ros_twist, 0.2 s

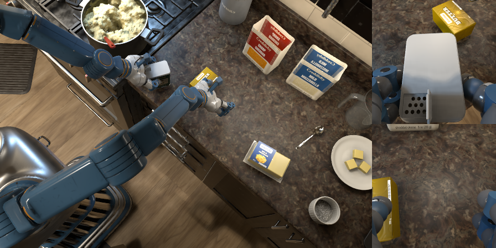R 716 -298 89, 71 -18 -68, -24 -97 0, 92, tips 0 -58 117, 15 56 118, -15 57 118. L 614 -80 107, 65 -34 -68, -47 -88 0, 47, tips 0 34 115, 15 -35 117, -15 -35 117. Camera 272 -481 1078, 28 18 -94, 67 -74 5

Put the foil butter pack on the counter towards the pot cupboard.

right_twist: {linear: {x: 0.042, y: 0.219, z: -0.002}, angular: {x: 0.03, y: 0.09, z: 0.66}}
right_gripper: {position: 0.094}
right_thumb: {thumb_x: 0.000, thumb_y: -0.003, thumb_z: 0.000}
right_index: {index_x: 0.000, index_y: -0.001, index_z: 0.002}
right_middle: {middle_x: 0.000, middle_y: -0.004, middle_z: 0.002}
left_twist: {linear: {x: 0.000, y: 0.000, z: 0.000}, angular: {x: 0.00, y: 0.00, z: 0.00}}
left_gripper: {position: 0.032}
left_thumb: {thumb_x: 0.000, thumb_y: 0.000, thumb_z: 0.000}
left_index: {index_x: 0.000, index_y: 0.000, index_z: 0.000}
left_middle: {middle_x: 0.000, middle_y: 0.000, middle_z: 0.000}
